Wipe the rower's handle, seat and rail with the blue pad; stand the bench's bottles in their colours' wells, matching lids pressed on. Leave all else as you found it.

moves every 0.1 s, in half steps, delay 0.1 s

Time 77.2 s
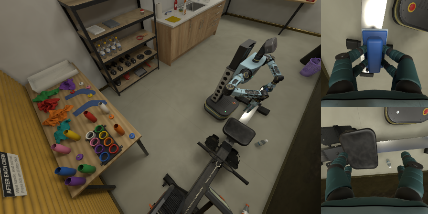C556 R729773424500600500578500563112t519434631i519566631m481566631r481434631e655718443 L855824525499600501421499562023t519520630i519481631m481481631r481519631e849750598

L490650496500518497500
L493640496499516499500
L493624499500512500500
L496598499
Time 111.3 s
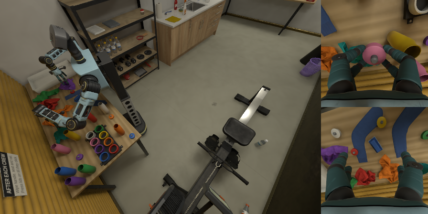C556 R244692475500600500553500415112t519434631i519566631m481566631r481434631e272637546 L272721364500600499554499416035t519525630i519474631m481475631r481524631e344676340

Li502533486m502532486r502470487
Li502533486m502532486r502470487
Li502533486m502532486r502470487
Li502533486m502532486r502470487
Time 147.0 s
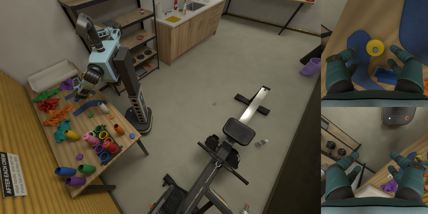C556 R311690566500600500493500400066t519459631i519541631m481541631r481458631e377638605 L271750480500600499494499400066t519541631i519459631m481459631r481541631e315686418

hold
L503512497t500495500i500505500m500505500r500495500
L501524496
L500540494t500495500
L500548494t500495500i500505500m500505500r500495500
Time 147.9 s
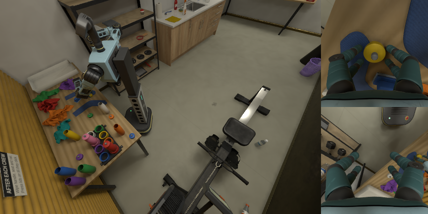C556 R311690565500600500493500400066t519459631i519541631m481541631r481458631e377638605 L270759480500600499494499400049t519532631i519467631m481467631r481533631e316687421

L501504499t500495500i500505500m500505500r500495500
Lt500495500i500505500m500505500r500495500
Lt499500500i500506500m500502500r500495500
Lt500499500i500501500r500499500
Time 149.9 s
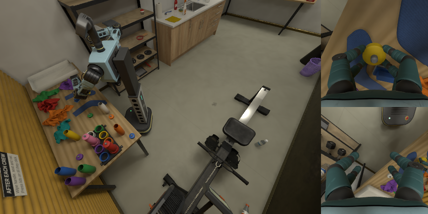C556 R311690565500600500493500400066t519459631i519541631m481541631r481458631e377638605 L270748479500600499494499400034t519524630i519474631m481474631r481525631e315686417

B503504518
B504507531
B505510544
B507513554
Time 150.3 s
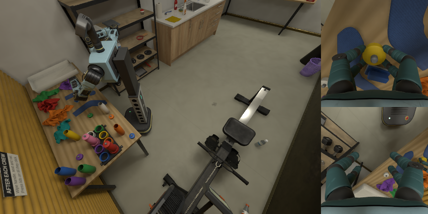C556 R304690558500600500500500400066t519459631i519541631m481541631r481458631e369638602 L269748470500600499500499400034t519524630i519474631m481474631r481525631e317686412

L503498497 B509515563
B509516569
B509517574
B509518575
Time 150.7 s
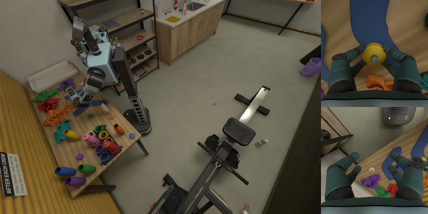C556 R285690533500600500520500402066t519459631i519541631m481541631r481458631e342638591 L268748440500600499520499402034t519524630i519474631m481474631r481525631e326686394

B509518574
B509516571
B508515567
B507514559
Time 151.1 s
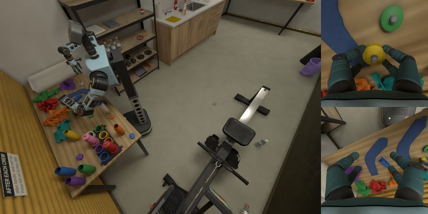C556 R271690502500600500541500409066t519459631i519541631m481541631r481458631e314638570 L276748407500600500541500409034t519524630i519474631m481474631r481525631e342686375

B506512549
B505508538
B504505526
B502503512
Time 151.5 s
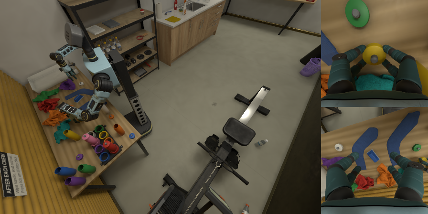C556 R266690481500600500553500415066t519459631i519541631m481541631r481458631e297637553 L284748388500600500553500415034t519524630i519474631m481474631r481525631e355686364

hold
hold
hold
hold
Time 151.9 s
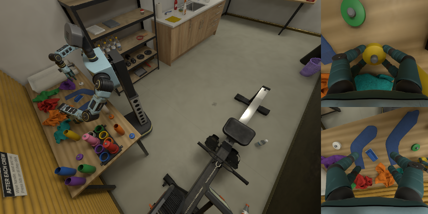C556 R266690480500600500554500416066t519459631i519541631m481541631r481458631e295637550 L284748387500600499554499416034t519524630i519474631m481474631r481525631e357686363

hold
L503482497
L503462500
L503434497
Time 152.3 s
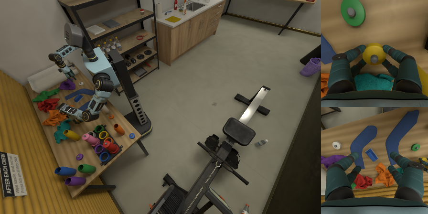C556 R266690480500600500554500416066t519459631i519541631m481541631r481458631e295638550 L284747386500600499554499416034t519524630i519474631m481474631r481525631e357686363

L503412489
L501394473t499479493i501535484m501534484r501467485
L501386456t499476491i501539481m501538481r501463482
L498386436t499474489i501542477m501541478r501460479
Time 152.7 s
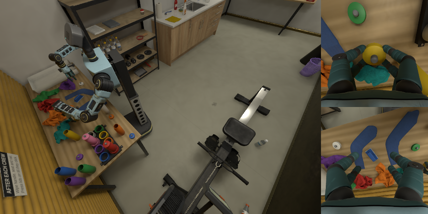C556 R266690480500600500554500416066t519459631i519541631m481541631r481458631e295638550 L284733384500600499554500416034t519524630i519474631m481474631r481525631e356683359

L499394418t499472488i501543475m501543476r501458477
L499408401
L498422388
L498434380
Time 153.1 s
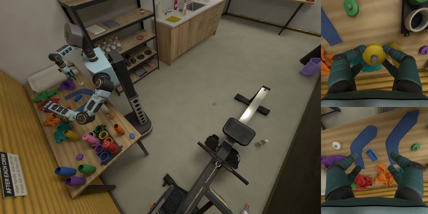C556 R266690480500600500554500416066t519459631i519541631m481541631r481458631e295638550 L283717371500600500554500416033t519524630i519475631m481475631r481524631e356677353

L498444377t499475490i501540479m501540479r501461480
L498452385t499481493i501532485m501532486r501469486
L499460395i501532486r501469487
L499470418t499479492i501534484m501533484r501467485
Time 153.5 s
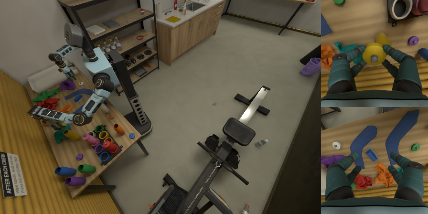C556 R266690480500600500554500416066t519459631i519541631m481541631r481458631e295638550 L282709353500600500554500416034t519524630i519474631m481475631r481525631e357670347

L500480438t499480493i501533485m501532486r501468486
L501490462i501532486r501469487
Li501532486r501469487
hold
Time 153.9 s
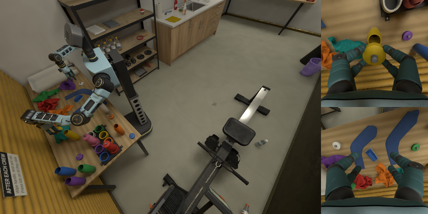C556 R266690480500600500554500416066t519459631i519541631m481541631r481458631e295637550 L282706343500600500554500416034t519524630i519474631m481475631r481525631e357666345

L503498497
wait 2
L509516506
L516534510
L520548514
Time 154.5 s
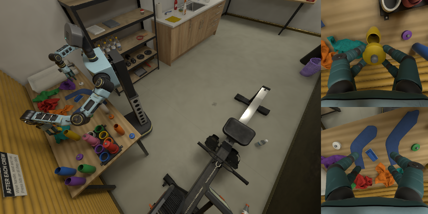C556 R266690480500600500554500416066t519459631i519541631m481541631r481458631e295637550 L282706343500600499554499416034t519524630i519474631m481475631r481525631e357666345

L518552513
L516552510
L511548506
L509542503
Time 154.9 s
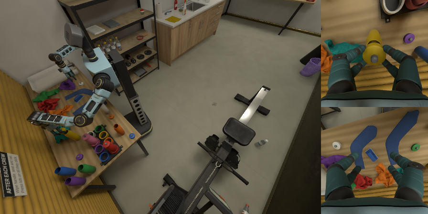C556 R266690480500600500554500416066t519459631i519541631m481541631r481458631e295637550 L284714345500600499554499416034t519524630i519474631m481475631r481525631e360670345

L504538501
L503536500
L503534500
L503532500
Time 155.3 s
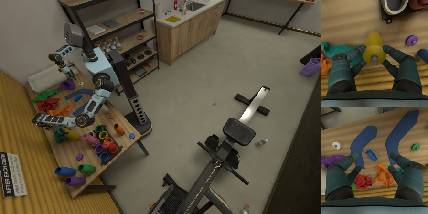C556 R266690480500600500554500416066t519459631i519541631m481541631r481458631e295638550 L285720345500600499554499416034t519524630i519474631m481475631r481525631e361672346

L503530500
L504528499t499477492i501536482m501535483r501465483
Lt499475490i501540479m501539480r501461480
Lt499471487i500542476m500542476r500458476
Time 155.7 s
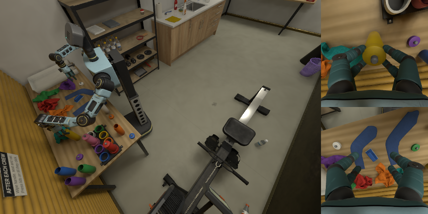C556 R266690480500600500554500416066t519459631i519541631m481541631r481458631e295637550 L285723345500600499554500416033t519524630i519475630m481475630r481525631e361673346

L503522497i500542477m500542477
hold
hold
L503504497
L504484499
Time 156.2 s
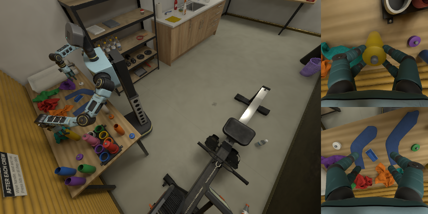C556 R266690480500600500554500416066t519459631i519541631m481541631r481458631e295638550 L285723345499600499554500416032t519524630i519475630m481475630r481524630e361673346

L508452500
L516418504
L535392512t499477491i500536483m500535483r500465483e515468470
L557386522m500535484r500465484e529456456
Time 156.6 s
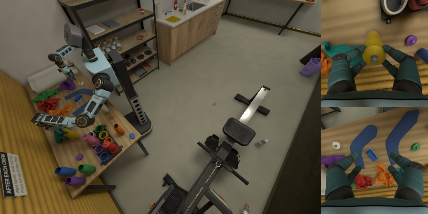C556 R265690479500600500554500416066t519459631i519541631m481541631r481458631e295638550 L285718345500600499554499416033t519524630i519475631m481475631r481524630e362672345

L582402531t499475490i500539480m500539480r500462480e553450443
L602428539t499472487i500543476m500542476r500458476e576446437
L622458542e591448439
L633478541e604460448
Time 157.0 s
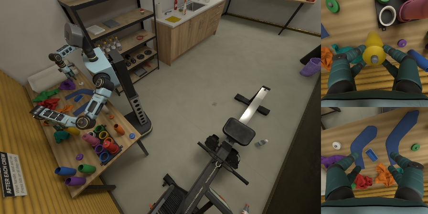C556 R266690480500600500554500416066t519459631i519541631m481541631r481458631e295637550 L297702350499600498554499416033t520524630i519475631m481475631r481524630e369666337

L642490533t499472488
L644492522
L644494507
L643496492
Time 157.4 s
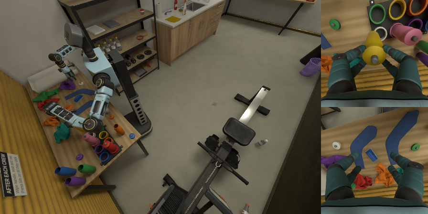C556 R266690480500600500554500416066t519459631i519541631m481541631r481458631e295637550 L319700355499600499554499416033t520524630i519475631m481475630r481524630e387660329

L641498479
L638498471
L628504467
L611510469
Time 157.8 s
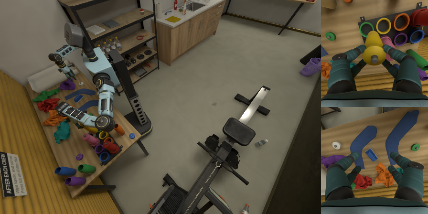C556 R266690479500600500554500416066t519459631i519541631m481541631r481458631e295637550 L340700351499600499554500416033t520524630i519475631m481475630r481524630e410653328

L583520475
L555524484
L530520493
L514512497
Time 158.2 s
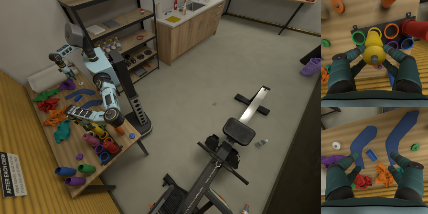C556 R266690480500600500554500416066t519459631i519541631m481541631r481458631e295637550 L353703347500600499554500416033t520524630i519475631m481475630r481524630e427642332

hold
hold
hold
hold
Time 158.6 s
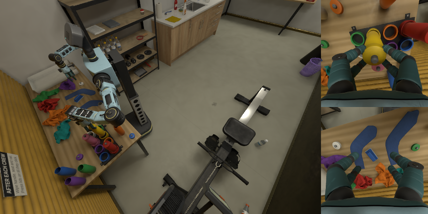C556 R266690479500600500554500416066t519459631i519541631m481541631r481458631e295637550 L354704347500600499554499416033t520524630i519475631m481475630r481524630e428641333

hold
L500512500
L500528497
L500544497
L501552499
